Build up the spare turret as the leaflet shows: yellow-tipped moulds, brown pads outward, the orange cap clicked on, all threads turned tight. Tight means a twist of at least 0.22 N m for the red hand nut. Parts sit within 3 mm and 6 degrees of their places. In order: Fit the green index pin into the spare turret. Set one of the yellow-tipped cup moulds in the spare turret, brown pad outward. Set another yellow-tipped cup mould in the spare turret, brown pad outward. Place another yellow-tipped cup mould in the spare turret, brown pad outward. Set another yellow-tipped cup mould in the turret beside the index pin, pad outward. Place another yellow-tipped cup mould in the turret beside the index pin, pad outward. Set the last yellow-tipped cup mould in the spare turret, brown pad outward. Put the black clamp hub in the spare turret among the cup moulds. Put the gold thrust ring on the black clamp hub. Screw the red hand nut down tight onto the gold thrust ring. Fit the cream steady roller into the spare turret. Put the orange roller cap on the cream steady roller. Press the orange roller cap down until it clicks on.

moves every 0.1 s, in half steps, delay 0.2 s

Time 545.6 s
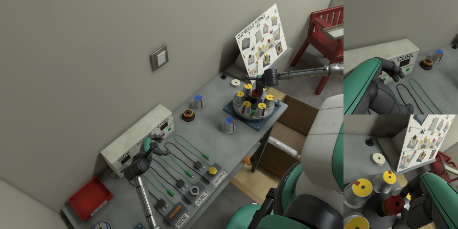C550 R585717461500600500520500598000t499539619i516564625m507545562r490543556l478542551e662648417 L471706382561571535551499414054t515488625i524419626m507419625r490460566l478461559e488686268

R476494493498526500500
R476494495498526500500
R474494495500528502500
R474494495500528502500
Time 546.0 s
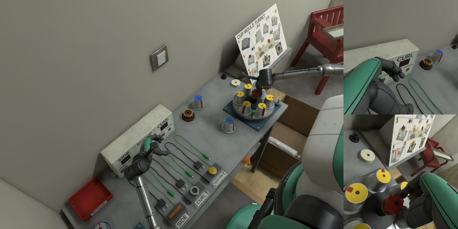C550 R586717461501600499540500592000t501542619i516562625m507545562r490543556l478542551e657650419 L471705382561571535551499414054t515488625i524419626m507419625r490460566l478461559e488686268

R474494495498526500500
R474492495498526500500
R474492495500526502500e466506515
R474492495500526502500e466502515
